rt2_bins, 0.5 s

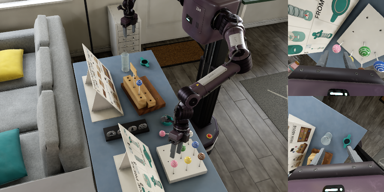R 406 -288 273, 0 0 -100, -93 -36 0, 70. L 604 566 174, 31 32 -90, -87 -29 -40, 46. Base. Camera 1083 1094 1257, -35 -61 -71, -87 49 2

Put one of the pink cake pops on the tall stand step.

0 128 128 128 128 128 128 93 130 134 114 128 128 128 149 128 128 128
